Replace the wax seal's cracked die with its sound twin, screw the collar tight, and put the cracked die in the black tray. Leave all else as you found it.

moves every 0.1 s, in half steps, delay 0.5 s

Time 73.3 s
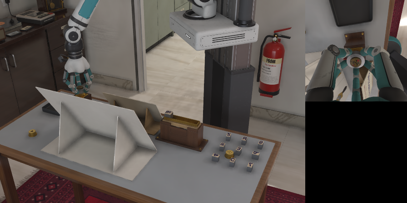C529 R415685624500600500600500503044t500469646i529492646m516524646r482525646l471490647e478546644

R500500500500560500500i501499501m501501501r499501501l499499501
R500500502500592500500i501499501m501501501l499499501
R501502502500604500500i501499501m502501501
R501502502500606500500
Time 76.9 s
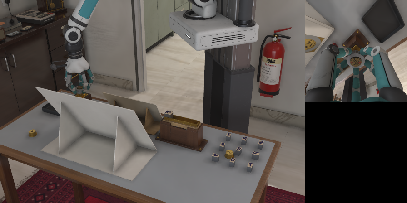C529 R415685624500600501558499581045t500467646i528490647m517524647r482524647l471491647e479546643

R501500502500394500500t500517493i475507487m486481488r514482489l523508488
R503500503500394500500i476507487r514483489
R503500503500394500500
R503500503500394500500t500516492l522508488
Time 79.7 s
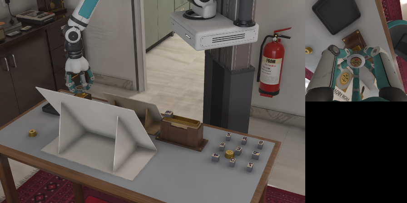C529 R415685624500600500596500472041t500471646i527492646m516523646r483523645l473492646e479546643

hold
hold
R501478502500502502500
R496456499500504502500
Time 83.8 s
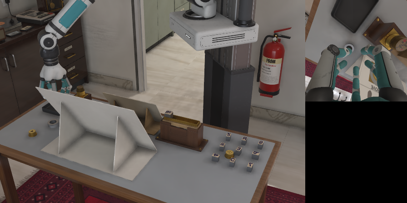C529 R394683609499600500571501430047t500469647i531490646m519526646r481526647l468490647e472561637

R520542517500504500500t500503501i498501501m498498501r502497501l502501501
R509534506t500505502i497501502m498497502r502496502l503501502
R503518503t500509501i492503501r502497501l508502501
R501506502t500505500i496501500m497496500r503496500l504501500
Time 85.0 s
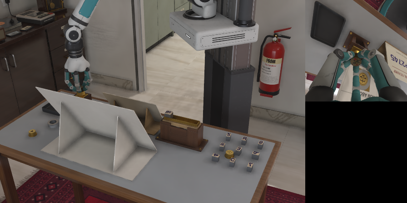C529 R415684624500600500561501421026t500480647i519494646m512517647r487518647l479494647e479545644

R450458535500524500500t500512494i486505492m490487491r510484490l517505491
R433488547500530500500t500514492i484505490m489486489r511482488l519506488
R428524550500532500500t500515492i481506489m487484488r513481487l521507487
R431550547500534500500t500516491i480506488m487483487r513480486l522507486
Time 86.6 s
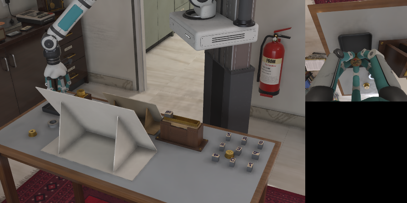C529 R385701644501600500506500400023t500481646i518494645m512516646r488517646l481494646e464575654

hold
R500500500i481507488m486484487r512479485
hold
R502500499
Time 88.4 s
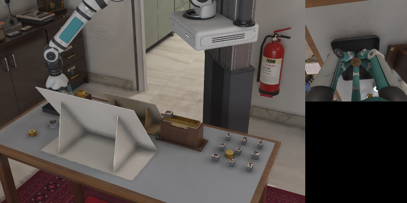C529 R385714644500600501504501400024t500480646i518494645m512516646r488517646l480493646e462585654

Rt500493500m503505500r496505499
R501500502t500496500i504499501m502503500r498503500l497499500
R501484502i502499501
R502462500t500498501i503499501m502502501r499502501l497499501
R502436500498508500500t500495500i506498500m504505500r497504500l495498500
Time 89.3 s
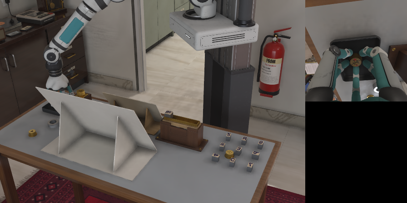C529 R385713644500600501504501400040t500472646i526492646m516522646r483523646l474492646e462585654

R511436497500532498500
R512444495500530500500i502499500
R512452495500524500500
R509470496500516500500
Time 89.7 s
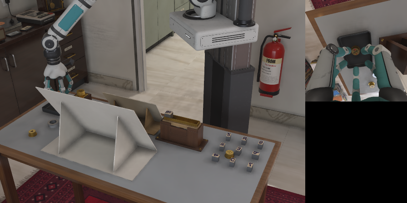C529 R385697643500600500493500400055t500464647i534489647m521529646r479529646l466489646e464572654

hold
hold
hold
R501500502
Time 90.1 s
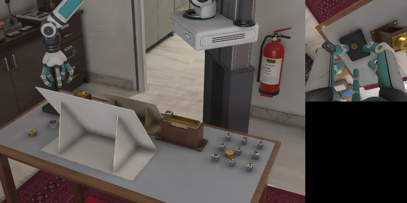C529 R387683642500600500470500405069t500457647i540487647m525535646r475535647l460487646e468561654

Rt500495502i508497502m503504502r497504502l492497502
Rt500483504i525492504m511515504r489515504l477492503
Rt500468503i548485497m520528503r480528503l449483496
Rt500464499i555482486m522530499r478530499l441481484
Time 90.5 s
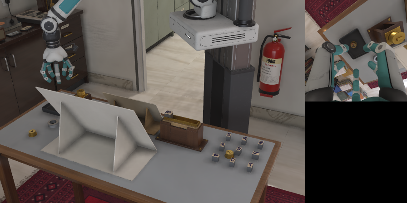C529 R388679642500600500463500407069t500457647i541487647m525535646r475535647l460487646e470557654

Rt500472496m517522496r483523496l454485481
Rt500484496i520493489m509512496
Ri512496491l490497492
Rt500497499i509497492
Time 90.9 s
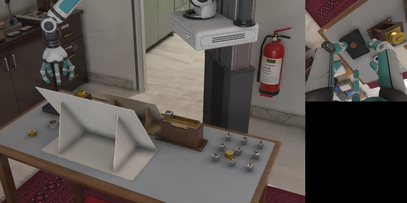C529 R388679642500600500463500407093t500446650i557481650m532544650r468544650l444482649e470557654

hold
R504498501t500506500m499499500r500499499
R514482495495504503500t500511500m497496500r503496499l497499497
R528464486490510506500t500513500m495493500r504494500
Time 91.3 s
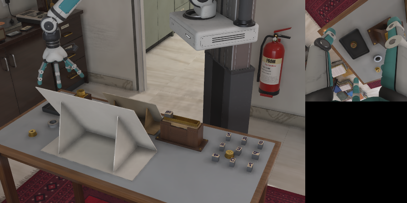C529 R388679642500600500463500407158t500411647i605466636m552571647r448571647l390464631e470557654

R554456472483516510500t500510500m494492500r505493500
R578460459478518513500t500507500m494492500r506492500
R587466456472520512500t500505500m494492500r506492500
R585476455469522509500t500504500m494491500r506491500
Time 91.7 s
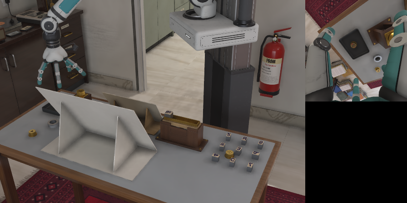C529 R389679642500600500463500407158t500414647i612463629m552571647r448571647l390464632e470557654

R582484459469522507500t500504500m494491500r507491500
R580486460470522505500t500505500m493491500r507491500
R580488460469522501500t500507500m493491500r507491500
R582490459470522497500t500508500m493491500r507491500
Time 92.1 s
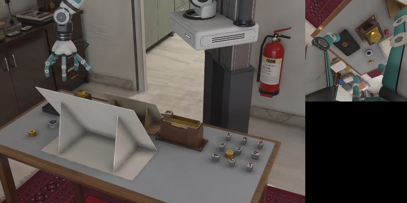C529 R401670634491599488453485413134t500427647i612463629m544561647r455562647l390464632e479542654

R586492453474522489500t500508500m493491500r507491500
R591494448477524484500t500508500m493491500r507491500
R593494447482526479500t500508500m493490500r507491500
R595494447488528474500t500508500m493490500r507490500
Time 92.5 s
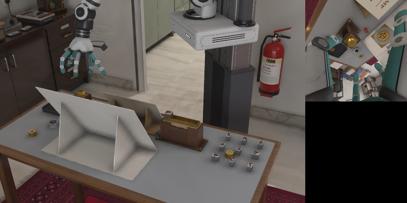C529 R418666624482593469441464428112t500433647i612463629m536550647r463551647l390464632e491529655

R595496447490528473500t500509500m493490500r507490500
R593500449492526473500t500510500m493491500r507490500
R591502450493526471500t500511500m497495500r503495500
R588502452495526472500t500511500m497496500r503495500
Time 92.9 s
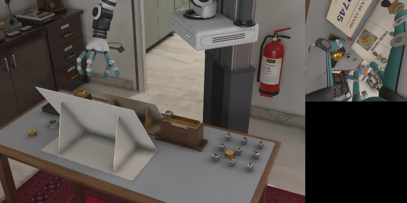C529 R437664613482588456426458447087t500443647i612463629m528539647r471540647l390464631e498523654

R588502454495526472500t500511500
R586502453497526470500t500501499m498498499r502498499
R586506453497526470500t500506498i499500501m496494498r504494498l499500499
R586508453499524471500t500503500i501500500m500499500r501500500l498499498
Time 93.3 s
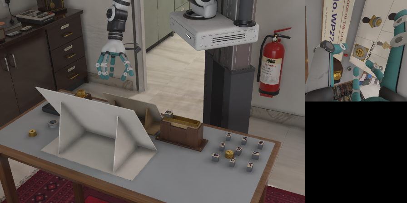C529 R457663601490588454410472466060t500455647i612463629m520528647r479529647l390464631e507519649

R584508453501524471500
R585508455503524472500t500499500m501501500r499501500
R585510455503526470500t500501500i499500501m501502500r499501500l497499497
R584510453505526470500
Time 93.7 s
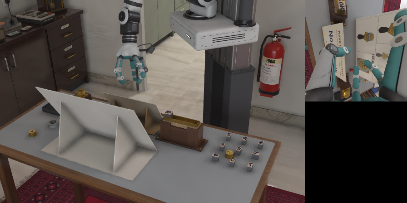C529 R475663590499588453401491486049t500464646i612463629m518525647r482525646l389464631e513517644

R584512453507524471500
R586514453507524473500
R588516452509526473500
R588518452511526474500
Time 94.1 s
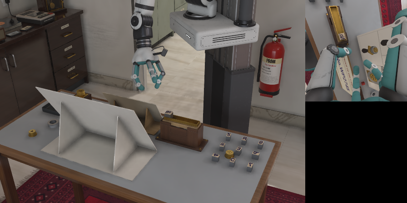C529 R494664580508588454401512506045t500467646i614463628m517524646r483524646l389464631e518517637

R590520452513526474500
R591522450513526474500
R584524453517524482500
R575526457521520489500
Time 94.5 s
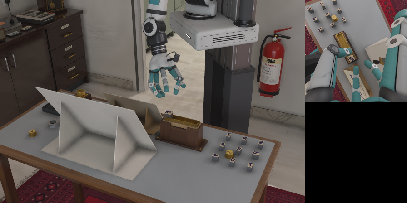C529 R512667569518588456408531525046t500469646i613463629m518525647r482525646l389464631e523518629

R567524463522518495500
R557522471519516498500
R547520475518514502500
R543520476517514504500
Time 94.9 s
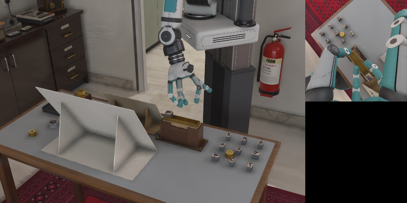C529 R531671557526588461423543546046t500469646i613463629m518525647r482525646l389464631e529522619

R543524476517514506500
R543526476515514506500
R543526478515514506500
R543532478517514508500
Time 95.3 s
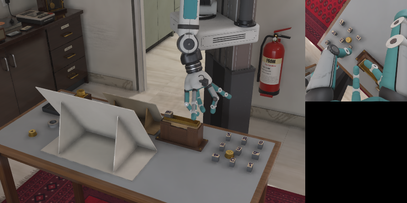C529 R545676550524593472430537562046t500469646i613463629m518525647r482525646l389464630e537526611

R543540478516514512500
R545546476515516514500
R543552478515516514500
R535560482513516514500
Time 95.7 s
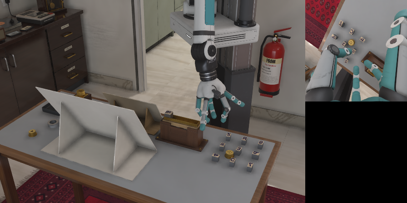C529 R554681544518597482436525572046t500469646i613463629m518525647r482525646l389464630e545531604

R523558489510514511500
R512546495506510508500
R502528499
R500512502
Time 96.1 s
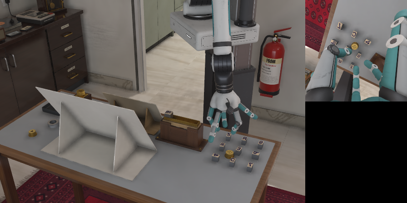C529 R563689539508599493442510581046t500469646i613463629m518525647r482525646l389464630e553539596

hold
R500502502500500500500
R500502502
hold
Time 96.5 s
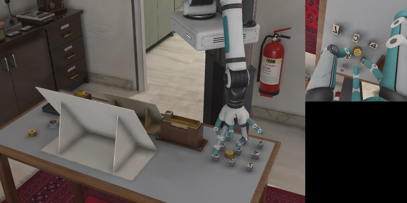C529 R567700536500600500449500586046t500469646i613463629m518525647r482525646l389464630e560551589

hold
hold
hold
hold
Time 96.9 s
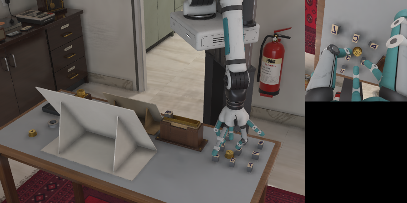C529 R567701536500600500449500586046t500469646i613463629m518525647r482525646l389464630e560552588

R498502501
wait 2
R499504504t500499500l499500499
R496518507t500503500m498497500r502497500
R494536509500498500500t500501500m499499500r501499500
R494548507t500505498i498501502m497496498r503496498l500500499
R495552505t500501500i500501500m499498500r501498500l498499498
R497544503t500504501m497496501r503496501l497499497
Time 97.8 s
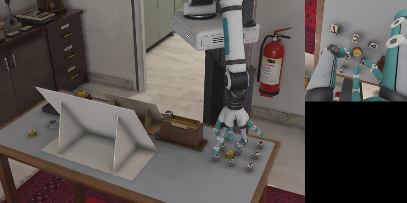C529 R567701537500600500449500586046t500469646i613463629m518525647r482525646l389464630e560552588

R500532502t500506501i501500499m496494501r504495501
R500516502t500510500i501499499m497496500r502496500
Rt500505500m497495500r503495500
Rt500501500m499498500r501498500
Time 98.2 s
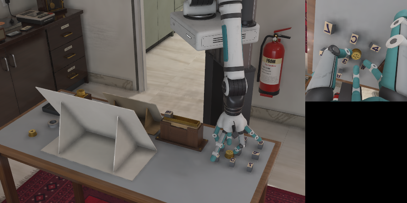C529 R566709538500600500448500586039t500472645i612464630m516523646r484522645l391465633e560556586

Rt500503498i498500501m497496498r503496498l498500498
Rt500508496i496502504m495494496r505494496l501501501
Rt500511494i494502505m494493495r506492495l505501504
Ri494502505l506502505
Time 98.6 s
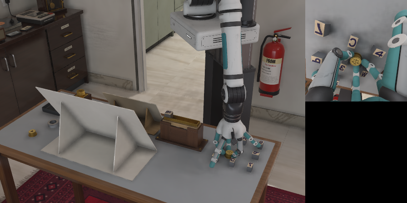C529 R566715538500600500448500586028t500479647i613463629m513518647r487518647l390464632e560562583

Rt500509496i494502505m495494497r505493496l505501504
Rt500508496i494502505l503501502
Ri494502504l502501502
R500496502t500508496i494502504
R500474502i494502504l502501501
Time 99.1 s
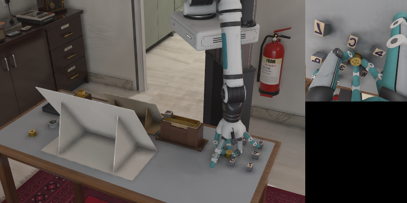C529 R566715538500600500448500586024t500480646i610464632m512516646r488517646l393466635e560562583

R500448502i493502504
R490422506492500500500
R480406516484500498500
R458404527476500498500t500510495i497501502m495492495r506492495
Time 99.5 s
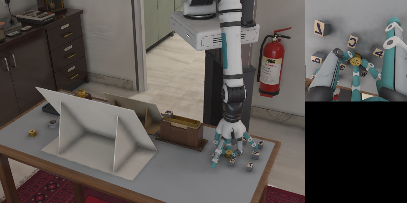C529 R566715538500600500448500586024t500480646i602467638m512516647r488517646l399467639e560562583

R441414537471500499500t500511495i497501502m494491495r507491495
R427428546469502501500t500512494r507490494
R420440550468502503500i499500500m493492495
R415450553469502507500
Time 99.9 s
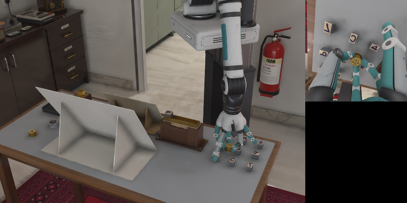C529 R565705538500600498448502586024t500480646i594469643m512516647r488516646l405469643e559553588

R410454554471502509500
R404460555479504511500i499501500
R404464555486504513500
R405468553497504514500
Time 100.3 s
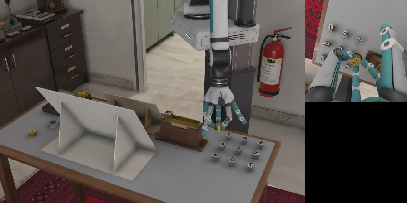C529 R553685545501597477449520584024t500480646i591470645m512516646r488516646l406470644e551533602

R404472555503506513500
R404474555505506514500
R404476557505506514500
R402478556505506514500
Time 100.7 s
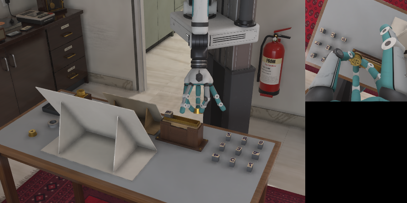C529 R535675556495590458449534579024t500480646i590470645m511516646r488516646l406470644e542523614

R400480556507506514500
R402484556509504513500
R402486556509504513500
R400488556509506513500
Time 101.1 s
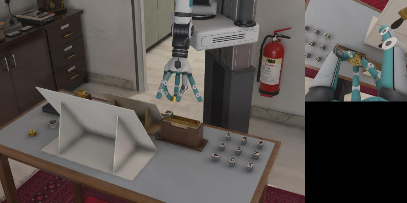C529 R514668567485589457449530580024t500480646i589471645m511516646r487516646l406470644e535517625

R399488558509506513500
R397490557510506511500
R397492557510506509500
R397496557513506505500
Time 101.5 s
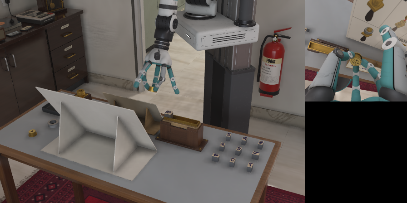C529 R494663579476589462449522583024t500480646i589471645m511516646r487516646l406470644e529514635

R397498559514504501500
R397498559518504492500
R394500560520504484500
R393504560520504478500
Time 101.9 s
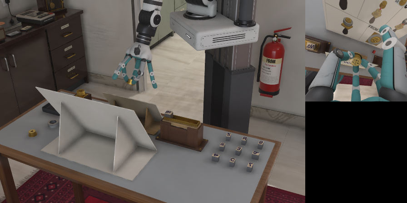C529 R472660591467589468451513586024t500480646i589471645m511516646r487516646l406470644e524514641

R397508559521502474500
R400514556519502472500
R405520553517502473500
R419528544512502476500
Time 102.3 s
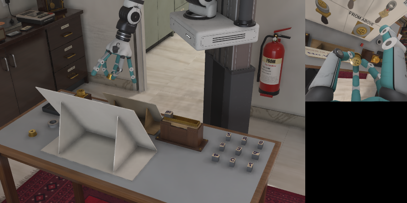C529 R452660603467592479453503588024t500480646i589471645m511516646r487516646l406470644e516516644

R438532536508500483500t500511494m494491495r508491494
R461534523505500489500
R480530514501500494500
R493518504500502498500
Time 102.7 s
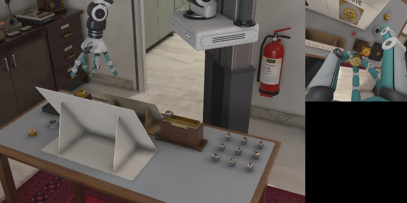C529 R430662615484599493455499589024t500480646i589471645m511516646r487516646l406470644e501524645

R500506502
hold
hold
hold
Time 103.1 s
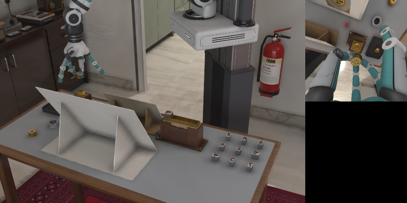C529 R416668623499600500455500589024t500480646i589471645m512516646r488516646l406470644e487536646

R500518500
R500536500
R501546502
R501544502
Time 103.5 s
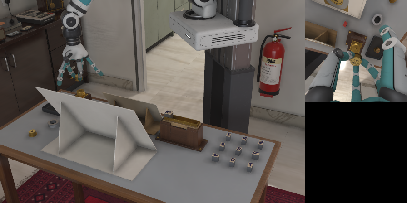C529 R415670624500600500456500590024t500480646i589471645m512516646r488516646l406470644e485538645

R501538502
R501526502
R501516502
R501510502
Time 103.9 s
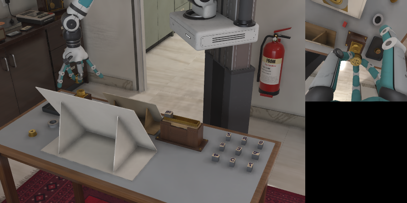C529 R415674624500600500456500590024t500480646i589471645m512516646r488516646l406470644e483540645

R501512502
R502512500
hold
hold
